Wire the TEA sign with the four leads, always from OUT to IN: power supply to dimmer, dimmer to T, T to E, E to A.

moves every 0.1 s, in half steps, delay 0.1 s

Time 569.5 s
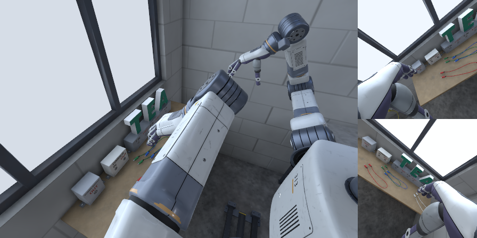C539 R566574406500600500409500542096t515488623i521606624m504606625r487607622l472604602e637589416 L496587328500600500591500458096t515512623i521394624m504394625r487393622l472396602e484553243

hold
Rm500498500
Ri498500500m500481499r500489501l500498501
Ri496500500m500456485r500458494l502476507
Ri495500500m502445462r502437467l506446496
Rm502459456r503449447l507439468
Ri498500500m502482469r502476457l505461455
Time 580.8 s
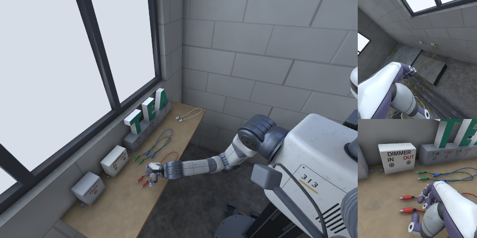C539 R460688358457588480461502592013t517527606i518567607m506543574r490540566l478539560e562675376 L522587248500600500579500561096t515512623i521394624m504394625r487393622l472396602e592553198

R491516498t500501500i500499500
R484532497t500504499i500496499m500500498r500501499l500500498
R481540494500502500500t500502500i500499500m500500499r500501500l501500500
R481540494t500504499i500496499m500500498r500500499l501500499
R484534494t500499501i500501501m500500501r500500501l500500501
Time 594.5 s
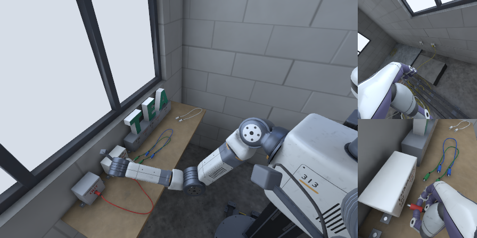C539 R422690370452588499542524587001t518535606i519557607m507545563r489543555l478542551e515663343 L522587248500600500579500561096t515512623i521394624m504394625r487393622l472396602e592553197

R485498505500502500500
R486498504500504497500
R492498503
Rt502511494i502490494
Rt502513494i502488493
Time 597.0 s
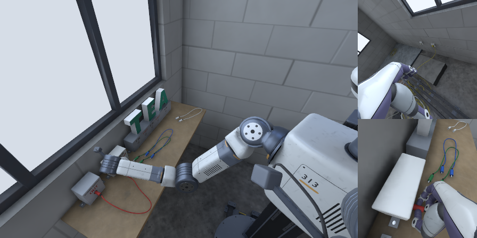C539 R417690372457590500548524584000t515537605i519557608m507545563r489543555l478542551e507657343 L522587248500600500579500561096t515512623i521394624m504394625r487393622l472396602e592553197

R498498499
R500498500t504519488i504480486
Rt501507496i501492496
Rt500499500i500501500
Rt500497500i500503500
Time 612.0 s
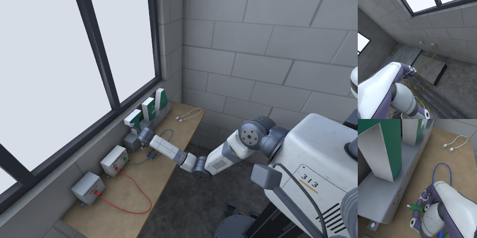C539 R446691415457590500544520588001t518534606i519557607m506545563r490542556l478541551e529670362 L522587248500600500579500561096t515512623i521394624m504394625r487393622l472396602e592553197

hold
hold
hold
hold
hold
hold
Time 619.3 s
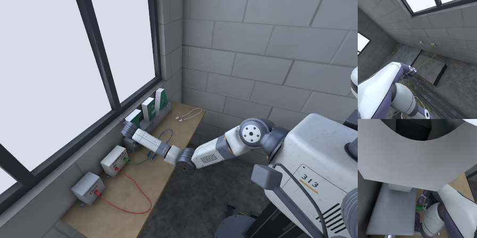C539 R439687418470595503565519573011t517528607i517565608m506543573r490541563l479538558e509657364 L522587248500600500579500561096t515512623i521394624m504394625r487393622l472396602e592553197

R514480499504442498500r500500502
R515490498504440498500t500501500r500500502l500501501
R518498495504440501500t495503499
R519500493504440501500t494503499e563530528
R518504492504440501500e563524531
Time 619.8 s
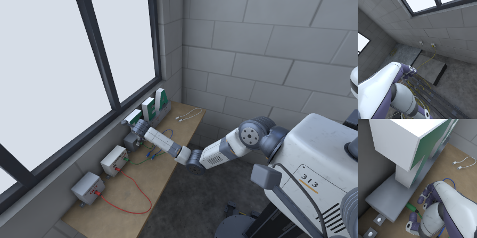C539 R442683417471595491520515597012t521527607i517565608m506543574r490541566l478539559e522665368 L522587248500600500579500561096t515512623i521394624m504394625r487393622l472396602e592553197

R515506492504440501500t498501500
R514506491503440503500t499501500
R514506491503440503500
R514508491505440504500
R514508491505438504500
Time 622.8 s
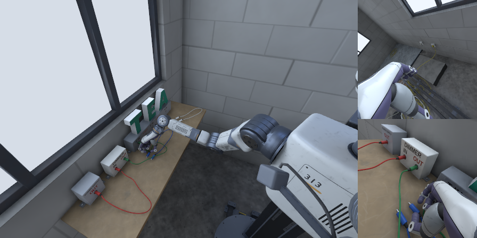C539 R453694405502592462401498490012t518528606i517566608m506543575r490539565l478539559e548662397 L523586248499600500579500561096t515512623i521394624m504394625r487393622l472396602e591553197

R489536498r500502501
Ri501495500
R489526501t500502500i501495500
Ri501495500
R489526501492496488500t500501500i500495500
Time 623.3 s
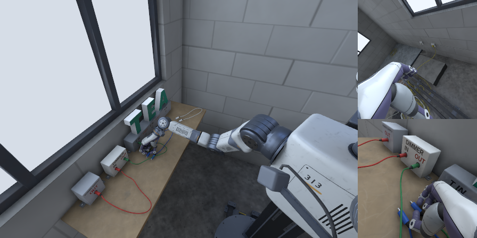C539 R453696404501593463401497490003t518533607i519560608m506543575r490539564l478539559e549663395 L523586247500600500579500561096t515512623i521394624m504394625r487393622l472396602e592553197

Rt500502500i499500500
Rt500500499i500499500
Rt500503498i501496499m500500498r500502501l501500499
R490524499494496489500t500506497i501493497m500500497r500501499l501500497
R493514499495498493500t500508497i501493497m500500497r500501498
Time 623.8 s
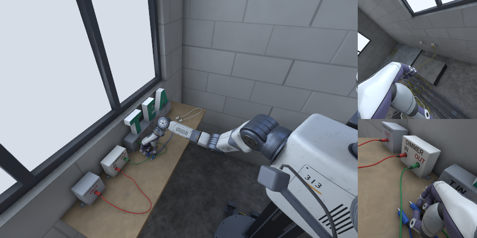C539 R453696404501593462401497490000t518534606i519556607m506543574r490539563l479539559e549663395 L523586247500600500579500561096t515512623i521394624m504394625r487393622l472396602e592553197

R497506500498500499500i501494498m500500497r500501497l501500497
R503504503t500502500i500499501m500500497
R509504508498498493500t500501500i500498500m500500497l500500498
R512504513498498490500t500503499i500497499m500500497r500501499l500500498
R512504516t501504498i501496499m500500497
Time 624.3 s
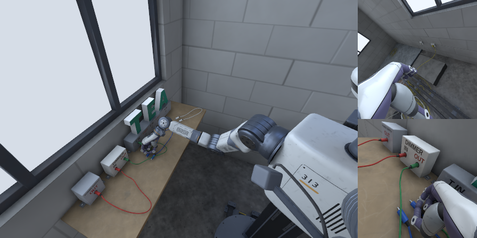C539 R454696405501593463401497490000t518539605i520551605m506543569r490539559l479540555e551664395 L522587248500600500579500561096t515512623i521394624m504394625r487393622l472396602e592553197

R508504512500500494500t501505498i501496499m500500497r500501499l500501498
Rt501506498i501495499m500500497r499501498
Ri500495498l500501498
R501504498t500507497m500501498r500501499
R500500500500500500500t501507497i501494497m500501498r500501499l500501499
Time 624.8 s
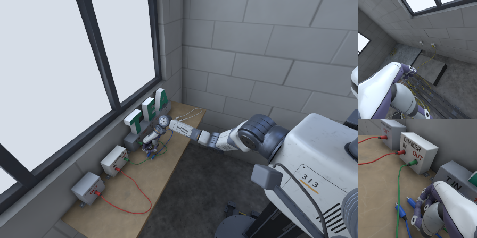C539 R455696407504593463401500490000t518539605i520550606m506544565r490541557l478541552e551662397 L522587248500600500579500561096t515512623i521394624m504394625r487393622l472396602e592553197

Rt501507497r500502499l500501499
hold
Rt501508496
hold
hold
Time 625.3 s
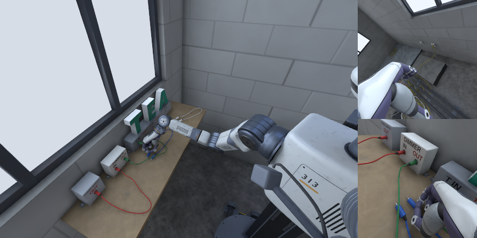C539 R455696407504593463401500490000t518540606i520550607m506545563r490543556l478542551e551662397 L522587248500600500579500561096t515512623i521394624m504394625r487393622l472396602e592553197

hold
hold
hold
R497498500499510510500
R496494499498520520500
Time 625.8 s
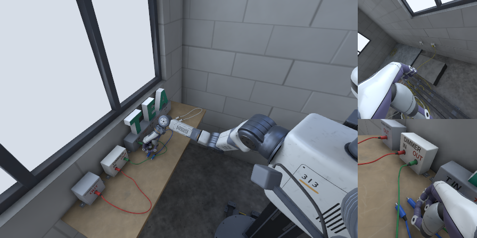C539 R455696407503593463400499490000t518540606i520550607m506545563r490543556l478542551e551662397 L522587248500600500579500561096t515512623i521394624m504394625r487393622l472396602e592553197

R495492496500524524500
R495492496500522524500
R494494495502520525500
R494496495503520524500
R495498493503516524500
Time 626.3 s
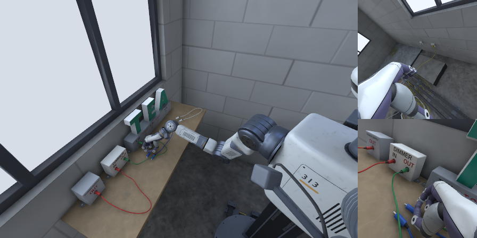C539 R453694406476591465403478510000t518540606i520550607m506545563r490543556l478542551e558669387 L522587248500600500579500561096t515512623i521394624m504394625r487393622l472396602e592553197

R495498493503514524500
R495502493503512524500t501506497i501495497m500501499r500501499l500501499
R494502492504512522500t500501500i500499500
R495504493503510518500t500501499m500500502r500500501l501499501
R497504495502510513500t500501499i500500499m500499503l500499501
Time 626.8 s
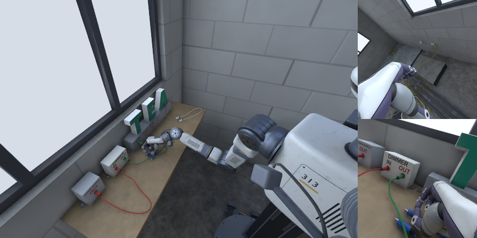C539 R450694405454584472411458520000t517539606i519550607m506546562r490543555l478543550e563675376 L522587248500600500579500561096t515512623i521394624m504394625r487393622l472396602e592553197

R500502497t500498500i500504500m500499504r500498504l500500503
R503502497500502500500t500493501i499510501m500500504l501499503
R504504498500500494500t500489502i498514501m500499508r500498507l501498507
R504504498498500490500t500490501r500499504l501498504
R503504500496500489500t500492502m500500505
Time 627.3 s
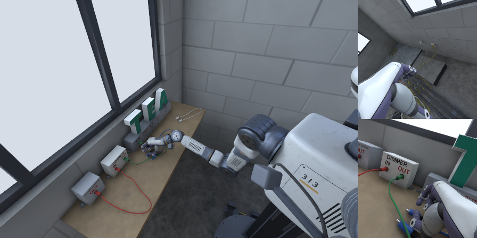C539 R451694404452584474413457523006t518532607i518562608m507544570r490541562l479540556e565676372 L522587248500600500579500561096t515512623i521394624m504394625r487393622l472396602e592553197

R503504500496500486500t500495500m500500503r500500502l500500502
R503504500493498483500t500500499
R503504500492494479500t500502499i500499500r500500502
R502506501492494479500r500500502
R499506502492498479500
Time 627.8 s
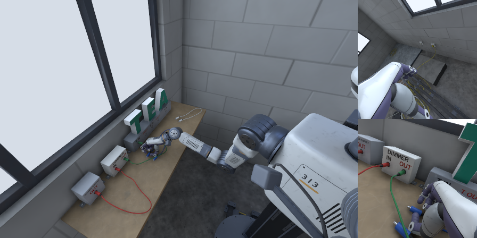C539 R452696404465588468407472523011t518528607i517565608m507543575r490540565l478540559e562675376 L522587248500600500579500561096t515512623i521394624m504394625r487393622l472396602e592553197

R499508502493498478500
R500508500493498478500
R502510501493498475500
R502510501494498473500
R500508500496498478500
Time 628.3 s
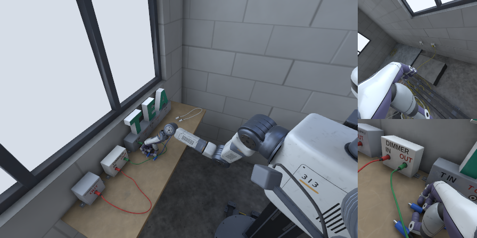C539 R453698404484591462403493522010t518529607i517565608m507543575r490540566l478540559e557672383 L522587248500600500579500561096t515512623i521394624m504394625r487393622l472396602e592553197

R500508500496500486500t500504500i501494500
R500506500498500493500
R500506500
Rt500502500i501495500
Rt500502500i500495500
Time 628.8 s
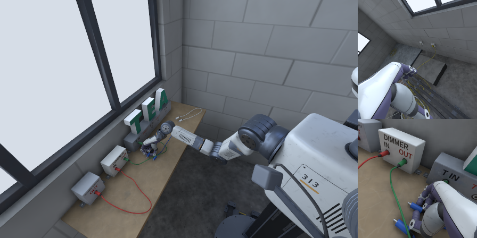C539 R453699404492592460402501522004t518533607i518560608m507543575r490540566l478540559e554670386 L522587248500600500579500561096t515512623i521394624m504394625r487393622l472396602e592553197

Rt500498499i500499499
Rt500503498i500496498m500500499r500500499
R501504498t501508496i502492496m500500497r500500497l501500498
R503494497t502515493i503486492
R505482497498502499500t503520488i504481487m500500497r500500497l501500497
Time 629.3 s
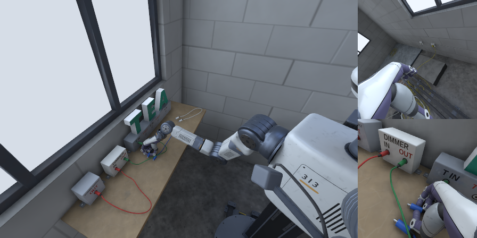C539 R453699404493592460402502522001t518534606i519556607m507543573r490541565l479540558e554670386 L522587248500600500579500561096t515512623i521394624m504394625r487393622l472396602e592553197

R510466498498514496500t502519490i503483489m500500497r500500497e502504491
R513456498498530490500t502514493i503486492m500500497r500500497l500500498
R514456502495544485500t501509496i502490495m500500497r500500497l500500498
R515462510490554481500t501511494i502488493m500500497r500500497l500500498
R514470520489558479500t502513493i503487492m500500497l500501498
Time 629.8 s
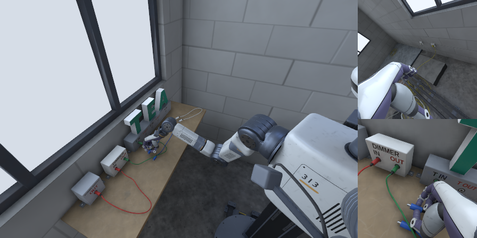C539 R456690404491591460411510545000t517535606i520556608m507543568r490540560l479540555e554671384 L522587248500600500579500561096t515512623i521394624m504394625r487393622l472396602e591553197

R513478527487558481500t502516491i501485490m500500497r500501497l500501498
R512484535488558484500t503518490i502483489m500500497l500501498
R512488537485558484500t503519488i504482487m500501498l500501498
R510492538482558487500t503519489i503482488m500501498r499501499
R508496539481558489500t503517490i503484489r499501499l500501499
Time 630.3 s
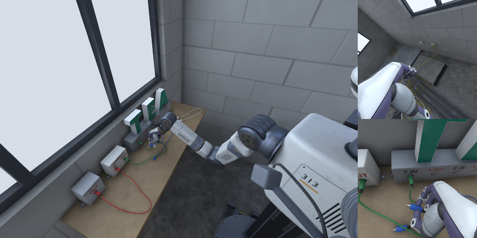C539 R459685412482587455448530580000t517535606i519556608m507544564r490541557l478541551e549671380 L522587248500600500579500561096t515512623i521394624m504394625r487393622l472396602e591553197

R510500538479558490500i503483489m500501499
R508500539481558491500t503513493i503487492m500501499r500501499
R505502539480558493500t502509496i502491495l500500499
R504504538479556497500r500501499
R501508538479556500500t501509495
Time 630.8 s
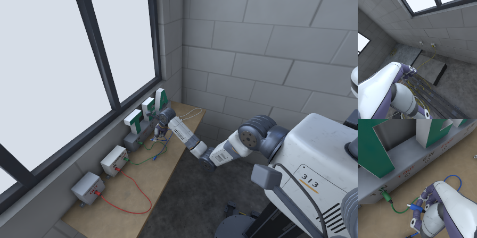C539 R460684422463581454496548587001t517534606i519556608m507545562r490542556l478542550e540670377 L522587248500600500579500561096t515512623i521394624m504394625r487393622l472396602e592553197

R495510539480558501500
R485514535480556504500
R476520530482550505500
R473524522489534504500
R475520513
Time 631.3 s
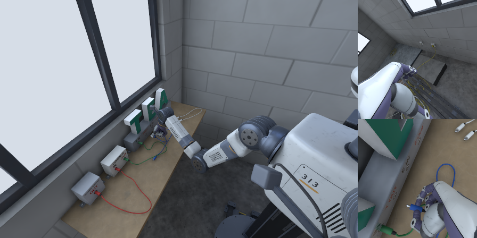C539 R456688431440571463533564570001t517534606i521556608m507545562r490543555l478542550e529668373 L522587248500600500579500561096t515512623i521394624m504394625r487393622l472396602e592553197

R485512505500504500500
R495504503
hold
hold
R495500503497500495500
R489498506496500489500
